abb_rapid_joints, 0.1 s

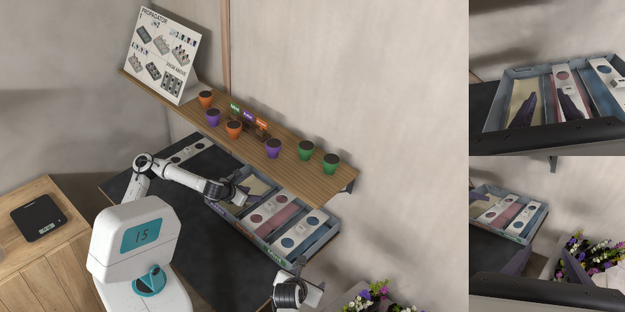R joints 140 70 -102 116 -78 73 28, 483 -251 1058, 65 28 -71, 39 -92 -1, 77. L joints 119 40 -98 109 -114 81 79, 594 181 996, 75 11 -65, 14 -99 0, 54. Torso joints 194. Base. Camera -77 -660 2153, 43 61 -66, 82 -57 -1
T_ROB_R: MoveAbsJ [140.4,69.7,-102.0,116.4,-78.3,73.0,28.0], vmax, fine, tool0;
T_ROB_R: g_MoveTo 76.7;
T_ROB_L: MoveAbsJ [119.4,39.7,-98.3,108.6,-113.6,81.4,78.6], vmax, fine, tool0;
T_ROB_L: g_MoveTo 53.5;
Set_torso [193.8];
Set_base [0.0,0.0,0.0];

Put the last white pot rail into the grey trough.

T_ROB_R: MoveAbsJ [140.4,69.6,-102.0,116.4,-78.3,73.1,28.1], vmax, fine, tool0;
T_ROB_L: MoveAbsJ [119.5,47.0,-98.1,111.6,-113.7,80.4,74.4], vmax, fine, tool0;
Set_base [-0.1,0.0,0.0];
